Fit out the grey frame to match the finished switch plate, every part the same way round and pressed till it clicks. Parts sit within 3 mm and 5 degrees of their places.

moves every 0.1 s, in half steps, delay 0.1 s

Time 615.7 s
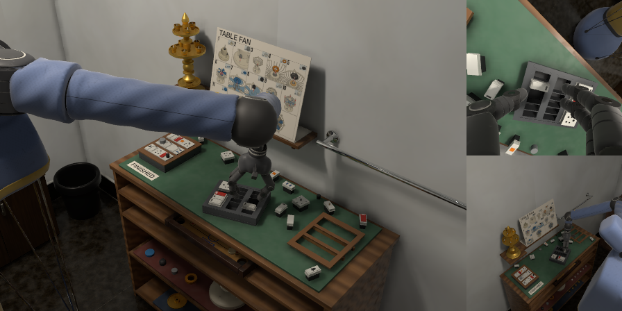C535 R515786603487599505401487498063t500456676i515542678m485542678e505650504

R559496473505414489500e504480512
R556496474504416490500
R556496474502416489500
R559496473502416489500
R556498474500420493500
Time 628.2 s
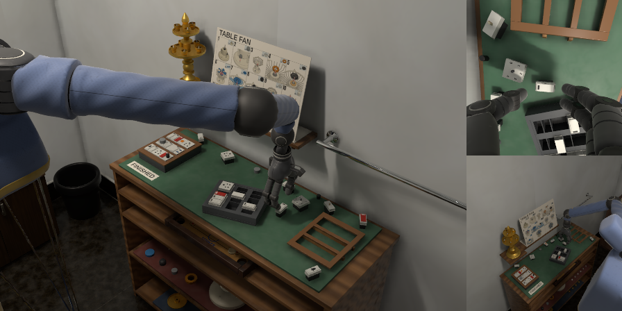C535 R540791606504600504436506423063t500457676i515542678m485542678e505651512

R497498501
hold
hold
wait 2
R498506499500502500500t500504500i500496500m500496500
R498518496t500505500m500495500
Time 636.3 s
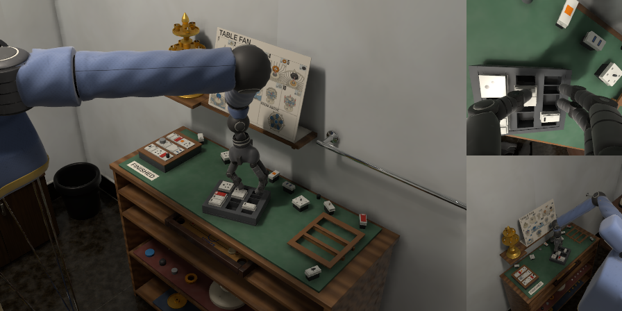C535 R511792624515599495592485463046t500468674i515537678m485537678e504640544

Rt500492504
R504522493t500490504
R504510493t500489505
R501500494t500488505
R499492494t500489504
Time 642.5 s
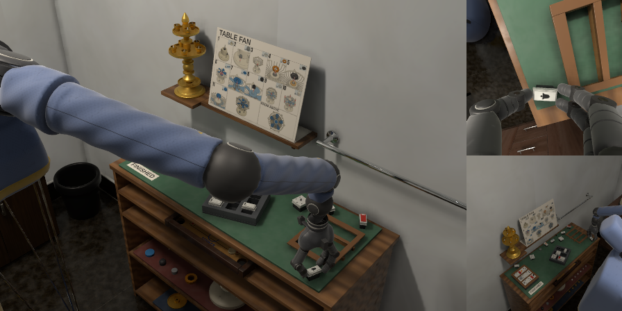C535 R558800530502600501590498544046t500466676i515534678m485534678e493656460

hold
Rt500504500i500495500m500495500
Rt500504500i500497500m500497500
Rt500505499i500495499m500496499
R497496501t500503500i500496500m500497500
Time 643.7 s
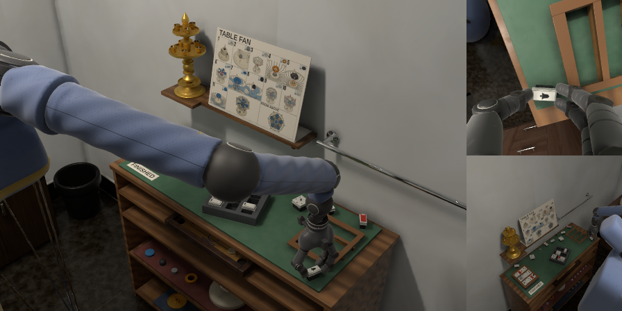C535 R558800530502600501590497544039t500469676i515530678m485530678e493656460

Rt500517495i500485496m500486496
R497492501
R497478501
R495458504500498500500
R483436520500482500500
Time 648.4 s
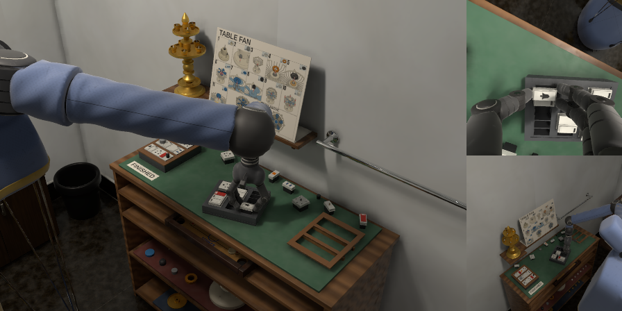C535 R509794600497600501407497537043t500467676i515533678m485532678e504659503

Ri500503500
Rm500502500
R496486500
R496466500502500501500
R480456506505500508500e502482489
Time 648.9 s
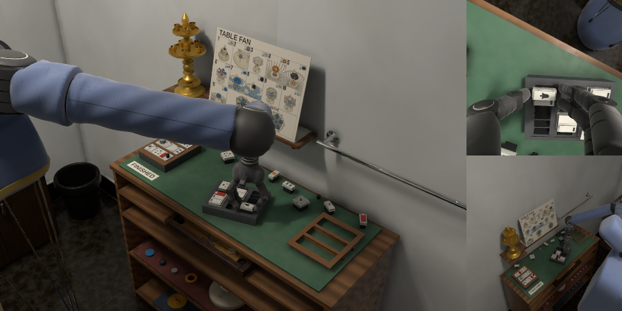C535 R509791600497600501407497537052t500462676i515536678m485536678e504658501

R454460517507500519500
R451482519508500521500
R469514512505500515500
R485534505503500507500
R494538501
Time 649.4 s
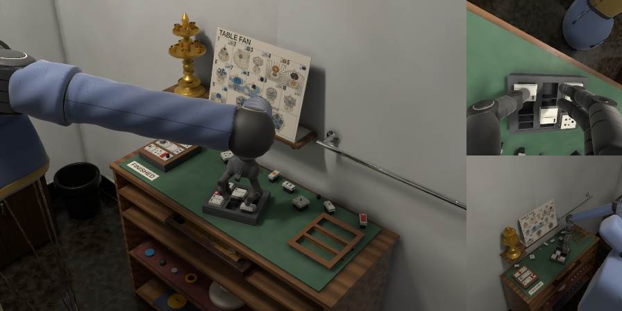C535 R501789603485599506408484537051t500462676i515536678m485536678e504658500

R496534500
R496532500
R493532500t500497502
Rt500495503
R490522501t500494504
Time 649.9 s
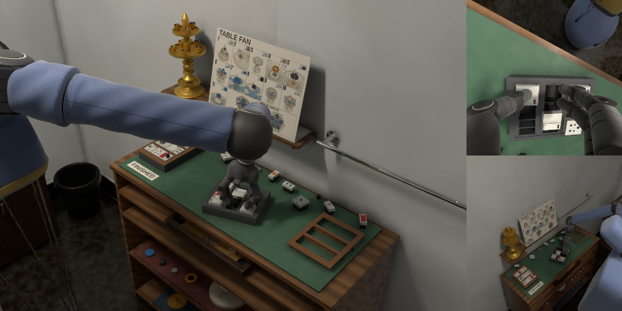C535 R502793603488599506408487537048t500466674i515536678m485536678e503660502

R490510501t500493504
R491498499t500492505
R493490500
R494488499t500493503
R496492500t500494501
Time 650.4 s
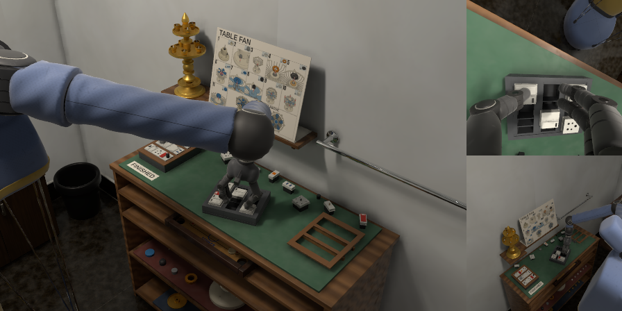C535 R501791603485599506408484537054t500460679i515536678m485536678e503660500

hold
Rt500498499
Rt500500499
R500488500t500498498i500506500m500505500
R506476501500502500500t500499499e503484499
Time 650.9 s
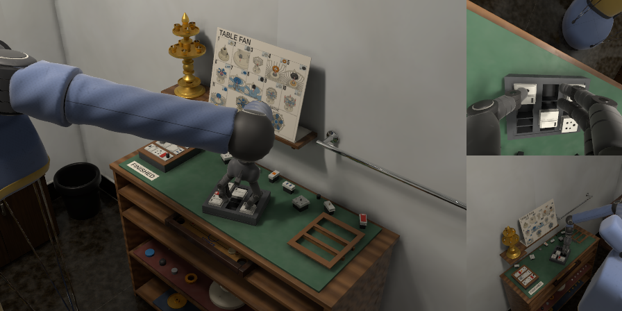C535 R501790603484599506408483536057t500457678i515537678m485537678e503660500

R531470507499508497500
R569476514501516491500i500502500
R596486519501526487500
R608494522502534482500m500501500
R614496526504540482500
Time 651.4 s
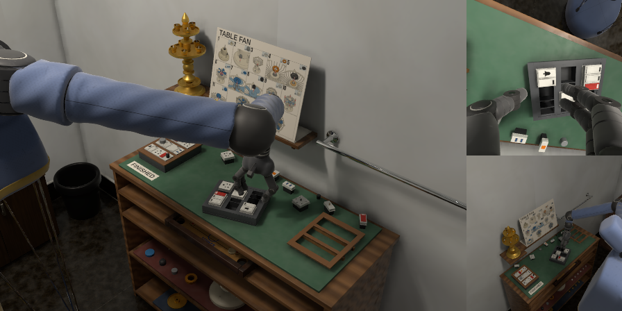C535 R518786607492599509414489550063t500456677i515542678m485541678e504657501

R616496525506544478500e501504517
R611496519506540478500
R603496519509534482500
R587504519508528486500
R566516515505520489500
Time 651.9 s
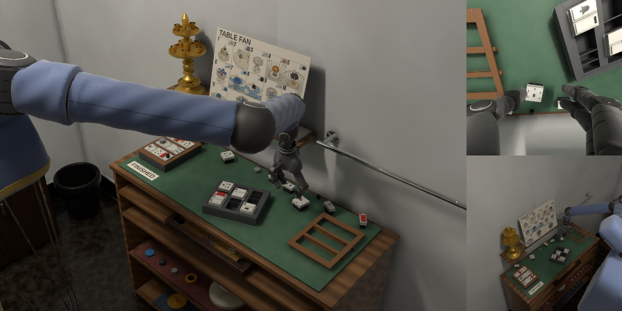C535 R549786613511598514436496577063t500456677i515542678m485542678e504658506

R541522509504512490500
R520522503
R504514500
R497506501
hold
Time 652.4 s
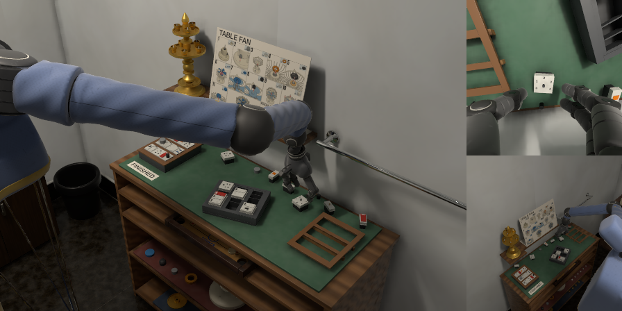C535 R558791615517597515442497581063t500456677i515542678m485542678e504662510

R496498500
hold
hold
hold
R498508499500502500500t500502499i500499500m500499500
R497520498t500506499i500496500m500496500
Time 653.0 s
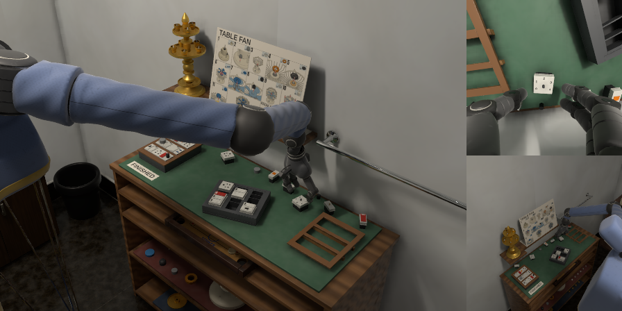C535 R558793614517597515443498582062t500457677i515542678m485542678e504663510

R497530498t500504500m500497500
R497532498t500505499i500496499m500497499
R497526498t500511498i500491499m500491499e497514517
R498516499t500503500i500497500m500498500
R497504501t500498501i500501501
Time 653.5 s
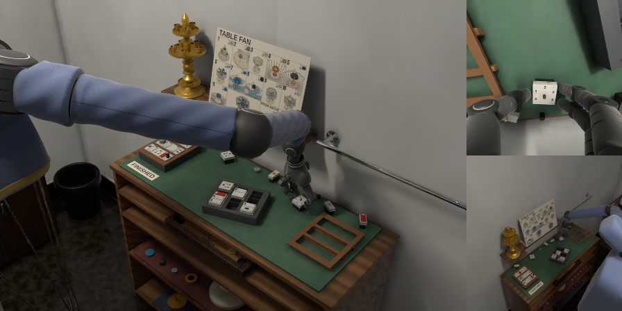C535 R558800614517597515443497582046t500466675i515534678m485535677e503666512

hold
Ri500502500
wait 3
Rt500508500i500491500m500492500
Rt500502500i500499500m500499500
Rt500508498i500494499m500495499
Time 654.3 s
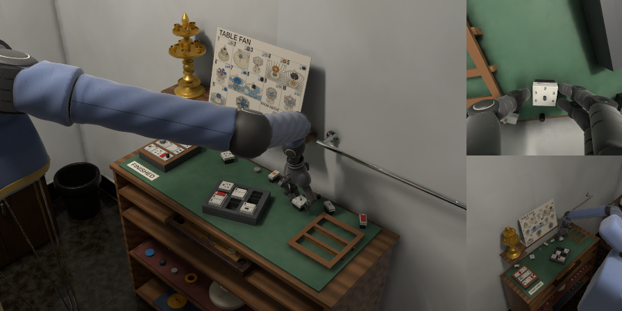C535 R558801614517597515443497582045t500466677i515533678m485533678e503666512

Rt500501500i500495500m500496500
Rt500499500i500495500
Rt500504500i500497500m500498500
Rt500513497i500494498m500494499
Rt500520494i500490497m500490497
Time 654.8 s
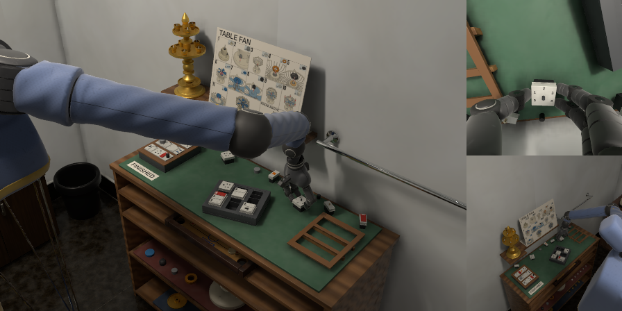C535 R558801614517597515443497582042t500466677i515530678m485531678e503666512

Rt500518494i500489496
Rt500518494i500486496m500486496
R497488501t500517495i500485496
R497472501
R487448499500506500500
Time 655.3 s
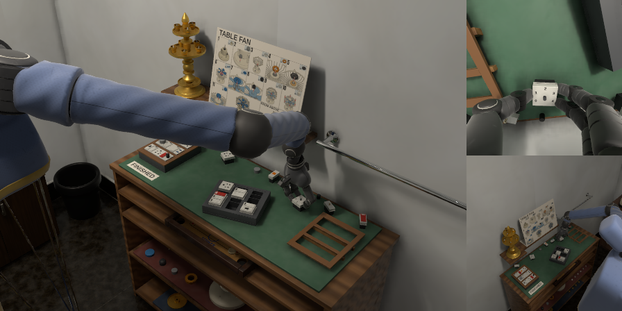C535 R558800614517597515443498582039t500470676i515531678m485531678e503665512

R469426497499514502500
R440426494499528502500
R408450493498542503500e501492487
R389474490498554503500e499504497
R383490491498560503500e498514511
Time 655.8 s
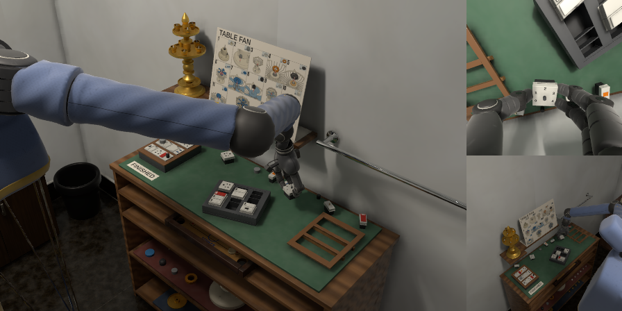C535 R545785613519598511461497592039t500469676i515531678m485531678e504661505

R383498491496560502500e497520520
R383500491497560501500e498522527
R388500492498556499500e500512535
R395500491498548499500e505486545
R404498492498538499500e510462553
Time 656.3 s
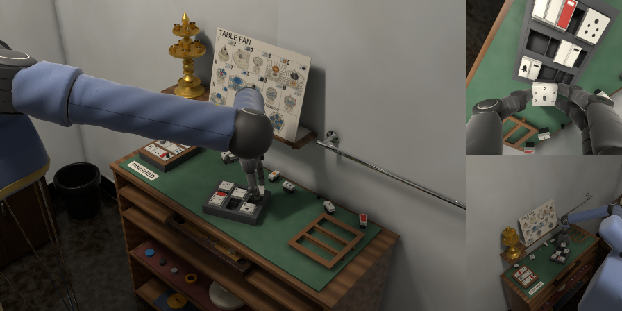C535 R512785610522598499519497598039t500469676i515531678m485531678e504662511

R423500492498528499500e509458550
R440504494498516499500e504480535
R463508496
R479510496499502502500
R489506498
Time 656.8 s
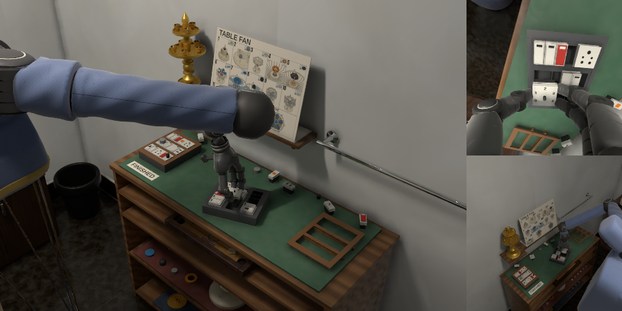C535 R497786608523597495536497593039t500469676i515531678m485531678e505657519

hold
hold
hold
hold
hold
R496510502500502500500
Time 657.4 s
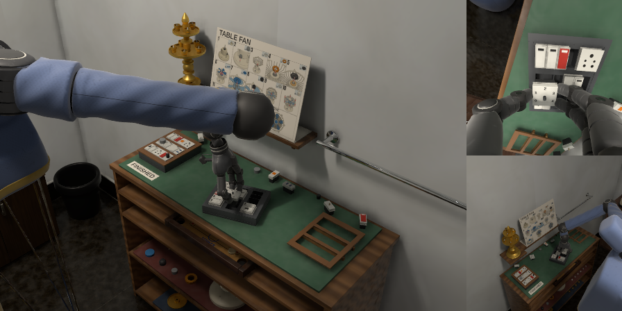C535 R496787608522597495536497593039t500469676i515531678m485531678e505658519

R494522501500504500500
R494524501
R496518500
R497514498
R497510498
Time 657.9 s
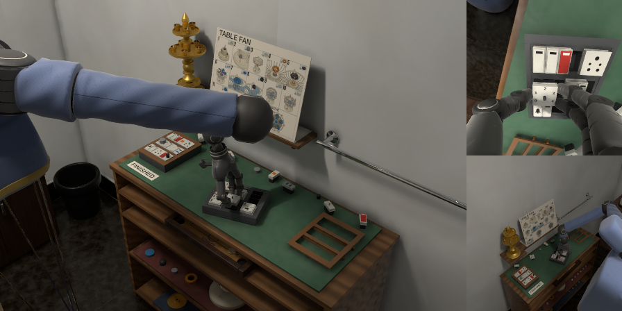C535 R495793608522597494538497592039t500469676i515531678m485531678e504661521

hold
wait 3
Rt500513496i500489497m500489497
R497496501t500504499i500496499m500496499
Rt500499500i500501500m500501500
Rt500498500i500502500m500502500
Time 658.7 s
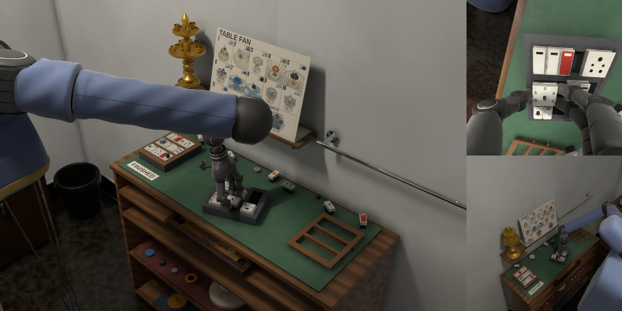C535 R495794608522597494538497592040t500468676i515531678m485531678e504662521

Rt500497500i500503500m500504500
Rt500497500i500504500m500504500
Rt500497500
Rm500501500
R497494501t500498500
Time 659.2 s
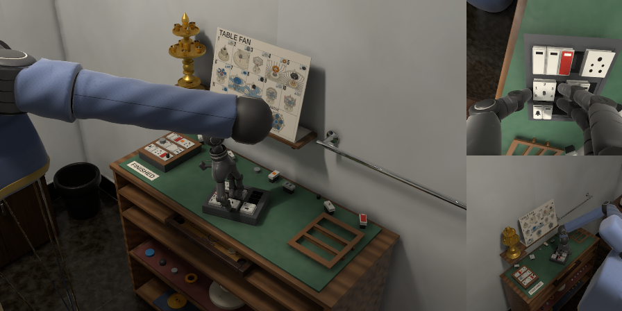C535 R495794608522597494538497592048t500464676i515535678m485536678e504662521

R497478501
R496460495499500506500
R491456473492500524500e507460481
R486466454486502541500e509448482
R488494462489502538500
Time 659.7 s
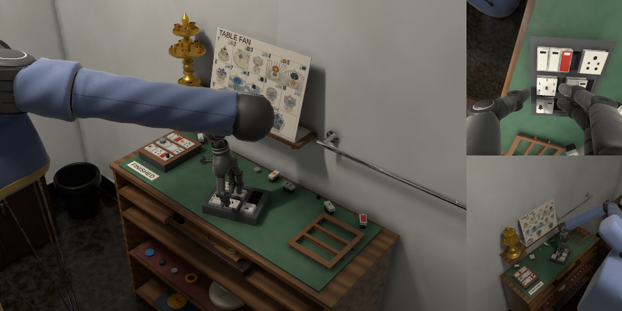C535 R494787604510599491538505592051t500463676i515536678m485536678e505654517

R492526479492502524500
R495540492495502511500
R498536499
R497528501
R494528494i500503501m500503501
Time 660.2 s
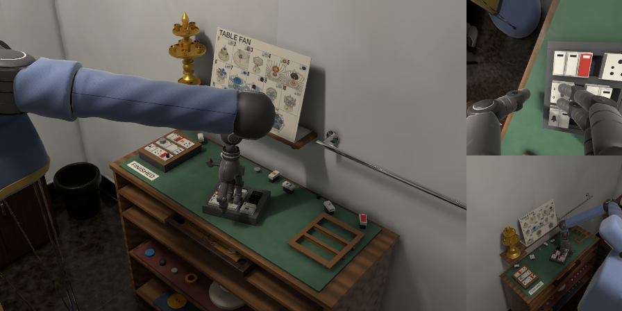C535 R493793601495599486537515592048t500463676i515533677m485533676e505657518

R495526492i500505502m500505502
Ri500507503m500507503
R494512491i500508504m500508504
R494500491i500510504m500509504
R495490492i500509504m500509504e502492513
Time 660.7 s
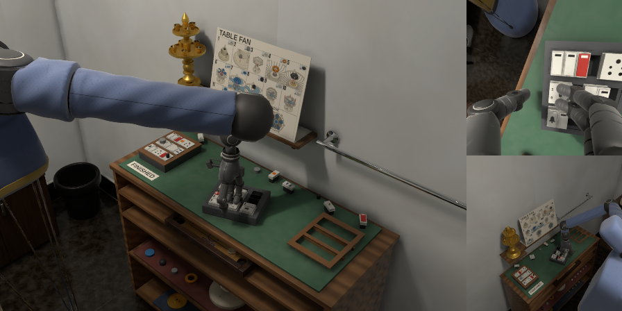C535 R493793601496599488538512592047t500463676i515532676m485532676e505658517

R498482496i500509503m500508503
R497484501m500507502
Ri500499499m500499499
Ri500495498m500496498
R497494498m500495498
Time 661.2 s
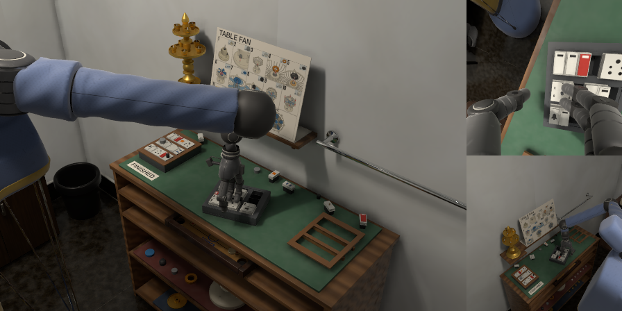C535 R493791601495599486537515592056t500463676i515541680m485541680e505656517

R498494499t500495500i500502499m500502499
R504482500m500504500
R516472501501498498500t500495500
R548474502506490494500
R582482501511484490500
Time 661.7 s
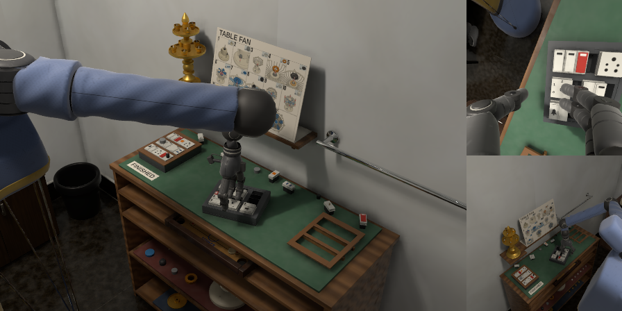C535 R495788600495599486537515592060t500458676i515541678m485541678e505654516

R605490501514478485500
R614494502517472480500e500486462
R617496502517468476500e499486457
R614496502518468471500e497492448
R615498501517466468500e495498447
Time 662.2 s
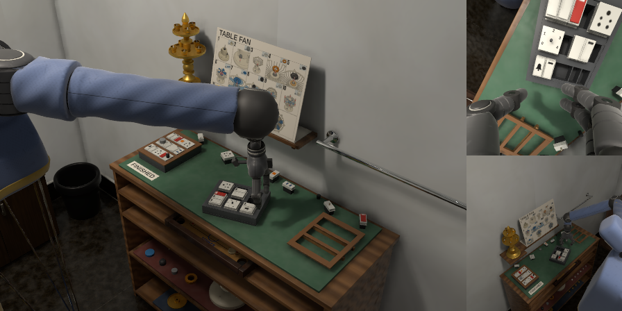C535 R527786602514599501513497599062t500457676i515541678m485541678e505649504

R615498501517466468500e493502446
R617498502516466467500e493506458
R615500501513468468500e494508468
R607500502511474471500e495512481
R595500502509480475500e497516493
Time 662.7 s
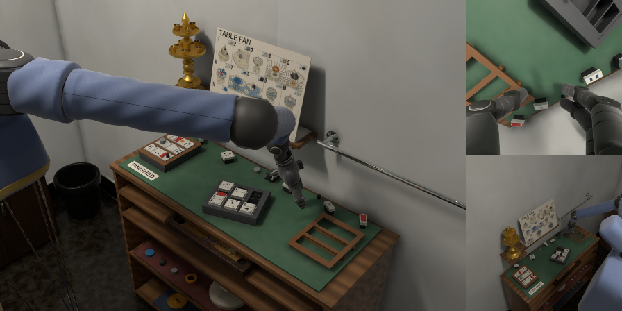C535 R560786603537591521480486597062t500457676i515541678m485541678e504649494

R577506505505486480500e498518503
R560512506504490486500e501518517
R535516508503494492500
R517514506
R505508503502500497500
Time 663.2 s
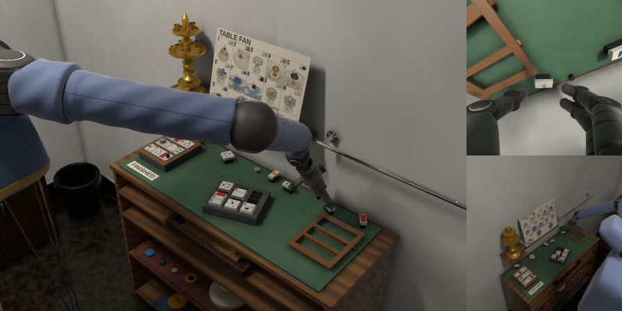C535 R577789604544585527469486594062t500457676i515541678m485541678e504652496

R499502502
hold
hold
hold
hold
hold
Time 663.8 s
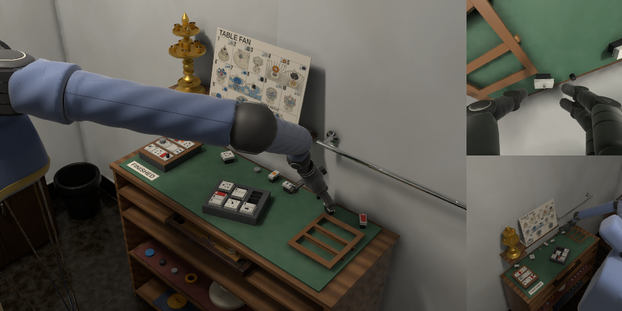C535 R578791605546584528468486594062t500457676i515541678m485541678e504653497

hold
R496496502
hold
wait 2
R503506502t500505500i500495500m500495500
R510518504
